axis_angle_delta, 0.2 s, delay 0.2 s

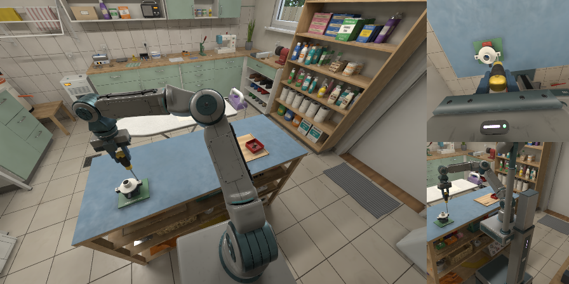R 464 363 259, -6 1 -100, 3 -100 -2, 31. Base. Head -18 44. Camera 2 125 708, 68 -22 -70, -30 -95 0

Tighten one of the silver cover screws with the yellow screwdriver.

position: 0.1 -0.1 -0.1; rotation: 0.02 -0.01 1.00 47.2; gripper: 2.2
base: 0.0 0.0 0.0
